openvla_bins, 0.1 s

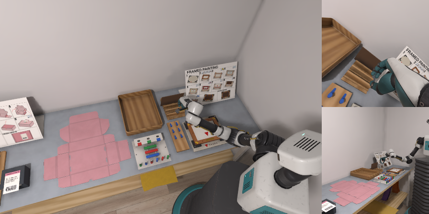R 141 3 1407, -9 43 90, -28 -87 39, 14, tips 15 34 124, 24 63 125, 7 63 125, -10 40 66, -21 39 59. Base. Camera 1292, 6 -57 -82

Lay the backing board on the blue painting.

119 110 135 120 130 127 38 128 128 128 127 129 128 128 128 128 128 128 128 128 128 128 128 128 128
